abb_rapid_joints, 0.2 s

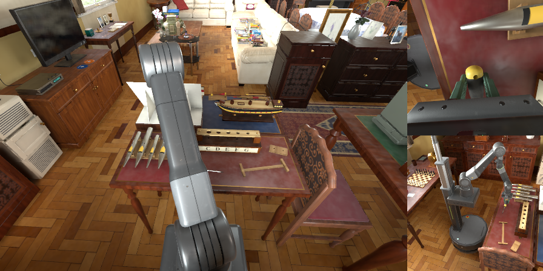R joints -19 56 101 1 23 -66, 485 75 34, 0 0 -100, 99 -10 0, 33. Torso joints 509. Base. Head 0 43. Camera -85 1 796, 73 0 -68, 0 -100 0
MoveAbsJ [-18.6,56.4,100.5,0.6,23.1,-66.2], vmax, fine, tool0;
g_MoveTo 32.6;
Set_torso [509.2];
Set_base [0.0,0.0,0.0];
Set_head [0.0,43.0];

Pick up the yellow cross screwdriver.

MoveAbsJ [-18.2,53.1,102.0,-0.3,24.8,-72.7], vmax, fine, tool0;
g_MoveTo 22.9;
